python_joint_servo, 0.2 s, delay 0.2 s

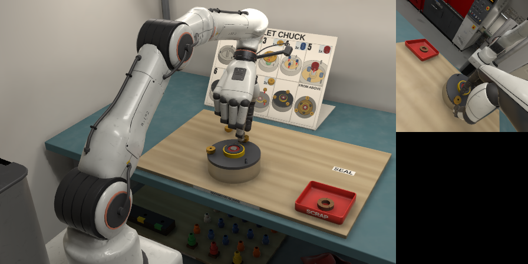R joints -1 45 62 -60 141 116, 618 -33 102, 1 1 -100, -98 -18 -1, 21, tips 21 37 177, 21 97 178, 9 61 104, -14 57 94, -30 56 84. Torso joints 481. Base. Camera -450 -595 776, 72 49 -49, 53 -85 -6
arm.servo_j([-0.013, 0.778, 1.082, -1.048, 2.456, 2.018])
arm.gripper.move(0.021)
arm.move_thumb(0.021, 0.037, 0.177)
arm.move_index(0.021, 0.097, 0.178)
arm.move_middle(0.009, 0.061, 0.104)
arm.move_ring(-0.014, 0.057, 0.094)
arm.move_little(-0.030, 0.056, 0.084)
torso.move(0.481)
base.move(0.000, 0.000, 0.000)

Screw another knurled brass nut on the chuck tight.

arm.servo_j([-0.152, 0.556, 1.448, -1.110, 1.917, 1.737])
arm.move_middle(0.009, 0.062, 0.105)
arm.move_ring(-0.014, 0.058, 0.093)
